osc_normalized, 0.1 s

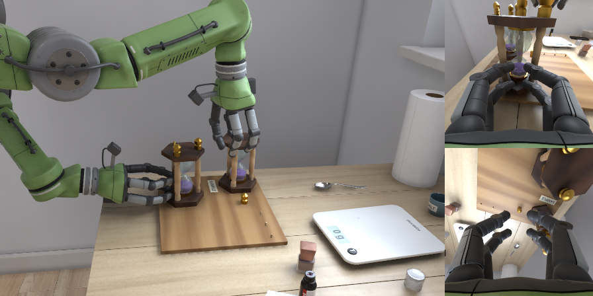R 578 38 163, 10 4 -99, -35 94 0, 27, tips 18 -21 146, 18 21 147, -18 21 146, -18 -22 146. L 437 85 49, 98 11 -16, 11 -99 1, 13, tips 18 15 146, 18 -15 146, -18 -15 146, -18 15 147. Base. Camera 414 -733 506, 16 90 -41, 99 -16 4

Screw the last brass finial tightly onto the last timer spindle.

[0.017, 0.001, -0.104, 0.005, -0.003, 0.108, 0.58, 0.000, 0.000, 0.000, 0.000, 0.000, 0.000, 0.000, 0.000, 0.000, 0.000, 0.000, 0.000, 0.000, 0.000, 0.000, 0.000, 0.000, 0.000, 0.78, 0.000, 0.000, 0.000, 0.000, 0.000, 0.000, 0.000, 0.000, 0.000, 0.000, 0.000, 0.000, 0.000, 0.000, 0.000]
